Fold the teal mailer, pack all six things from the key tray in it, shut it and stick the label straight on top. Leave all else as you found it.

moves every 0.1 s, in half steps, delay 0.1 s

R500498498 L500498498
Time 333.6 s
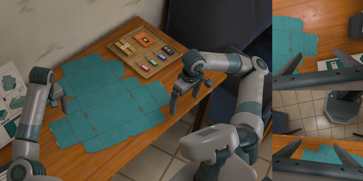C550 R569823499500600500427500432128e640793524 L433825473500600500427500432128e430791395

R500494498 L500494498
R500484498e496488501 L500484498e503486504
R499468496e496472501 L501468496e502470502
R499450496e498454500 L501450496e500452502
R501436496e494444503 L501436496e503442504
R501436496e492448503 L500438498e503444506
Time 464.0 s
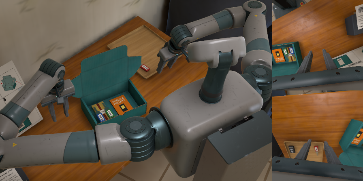C550 R552827558484597521420500440050e643756571 L444813470500600500414500449040e411754392

R408508608500474500500
R389516600502472500500
R398544583502476500500
R424574561502482502500
R456568534
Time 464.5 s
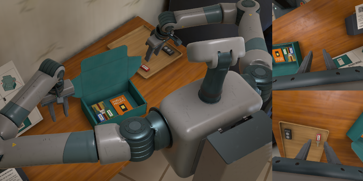C550 R533833578482597517431500427050e630758573 L444813470500600500414500449040e411754392

R480542515502494502500
R494514503502498502500
hold
hold
hold
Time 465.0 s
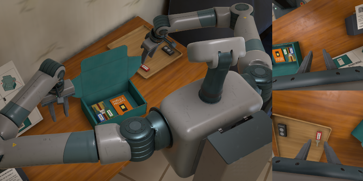C550 R530839580481597518433500426050e628762573 L444813470500600500414500449040e411754392

hold
R500534498500500500494
R497564496500498500500
R499576496
R500560498
R502540500
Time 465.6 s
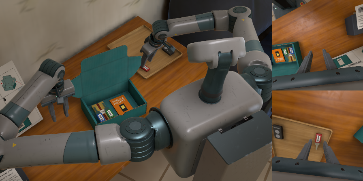C550 R530848580481597517434500425044e626767572 L444813470500600500414500449040e411754392

R502528500
R502518500
R502512498
hold
hold
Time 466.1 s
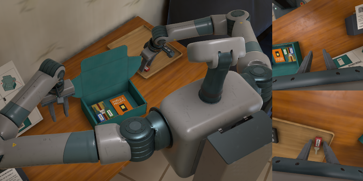C550 R530853580481597517434500425044e626770571 L444813470500600500414500449040e411754392

hold
R502498500500500500471
hold
hold
hold
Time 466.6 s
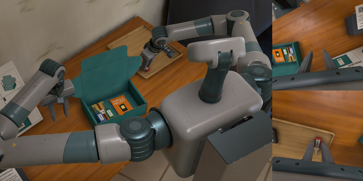C550 R530854580481597517434500425024e626770571 L444813470500600500414500449040e411754392

hold
R502498498
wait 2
R502488500
R502476500
R502458500
R502444498
R502432498
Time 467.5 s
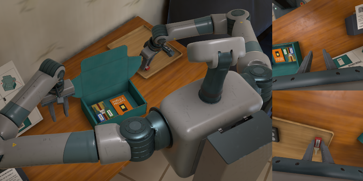C550 R530849580481597517434500425024e626767572 L444813470500600500414500449040e411754392

R502426500
R502442500
hold
hold
hold
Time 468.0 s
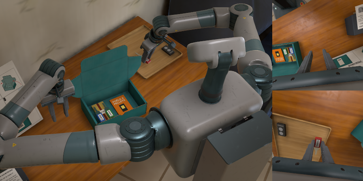C550 R530838580481597517434500425024e627762573 L444813470500600500414500449040e411754392

hold
R511458488500502500500
R520424473500506500500e517456504
R543420446500512500500e531456502
R563446419500518500500e540472498
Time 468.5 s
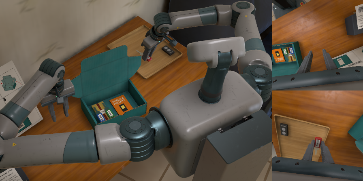C550 R532830576481596518432500427024e630757573 L444813470500600500414500449040e411754392

R579476398498522500500e548490495
R584490391498524500500
R579496386498524498500
R565496384498524498500
R516498385498518498500
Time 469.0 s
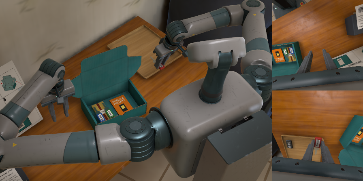C550 R548826555484596521421500439024e637756572 L444813470500600500414500449040e411754392

R467500392498514498500
R421502400500510498500
R402502407500508498500
R395502410500506500500
R395502412500506502500e339514478
